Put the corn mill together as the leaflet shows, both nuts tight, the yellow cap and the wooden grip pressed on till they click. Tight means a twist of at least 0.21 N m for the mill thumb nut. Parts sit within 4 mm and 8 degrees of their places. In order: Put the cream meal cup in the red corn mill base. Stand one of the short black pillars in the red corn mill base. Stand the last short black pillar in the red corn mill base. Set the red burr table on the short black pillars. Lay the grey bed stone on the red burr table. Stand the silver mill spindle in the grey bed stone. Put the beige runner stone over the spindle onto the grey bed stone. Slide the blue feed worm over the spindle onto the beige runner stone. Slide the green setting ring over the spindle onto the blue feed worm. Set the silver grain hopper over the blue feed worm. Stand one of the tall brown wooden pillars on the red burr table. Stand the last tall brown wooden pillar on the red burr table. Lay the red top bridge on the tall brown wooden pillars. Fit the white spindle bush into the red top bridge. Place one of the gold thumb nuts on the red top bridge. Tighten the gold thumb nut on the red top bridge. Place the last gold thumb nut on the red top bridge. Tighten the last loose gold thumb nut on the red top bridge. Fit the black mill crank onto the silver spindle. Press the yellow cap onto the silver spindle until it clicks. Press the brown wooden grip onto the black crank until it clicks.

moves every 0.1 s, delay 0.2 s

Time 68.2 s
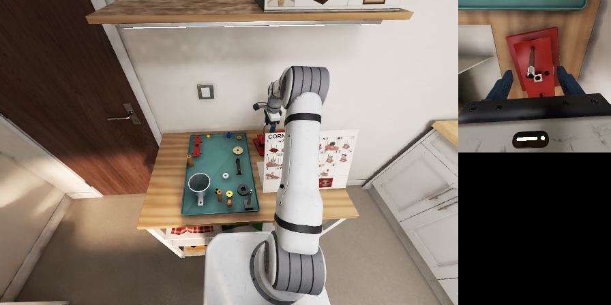C550 R552658426502600500487500599076e544552346 E498550

R456496470500515497500
R459496466499516497500
R463496462499516498500
R467497458499516498500
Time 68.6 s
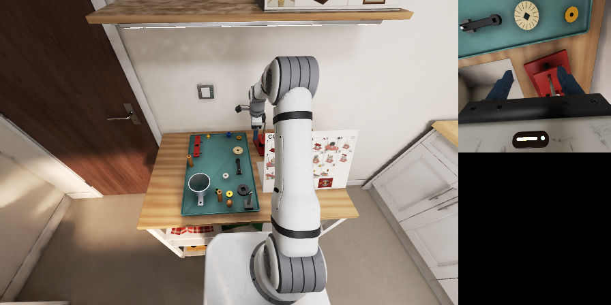C550 R532657415506600500507500600076e533544340 E498550

R474500454499516498500
R480504451499516497500
R487513451499515498500
R492521452498514498500
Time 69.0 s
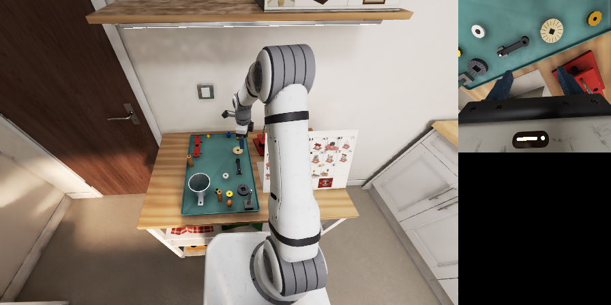C550 R518656398510600497530500595076e525537331 E498550

R497527454498513498500
R501529455498512499500
R504529454498511499500
R506528454499511499500
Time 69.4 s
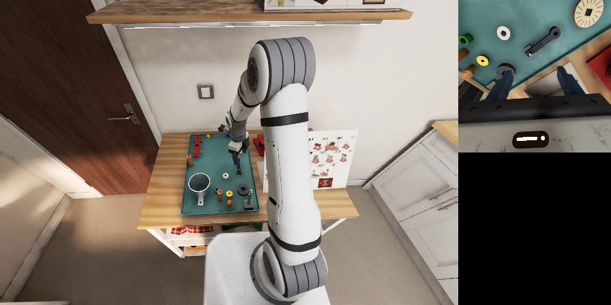C550 R514664378512599493550500587076e521533326 E498550

R507527458499510499500
R507525464499508499500
R505521475499505499500
R502517485499503499500
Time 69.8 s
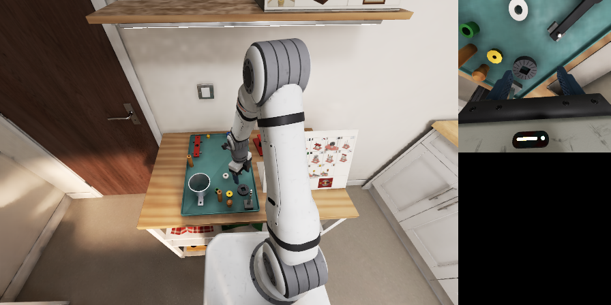C550 R517676359513599490563500578076e520534327 E498550

R501509494
R500503498
hold
hold
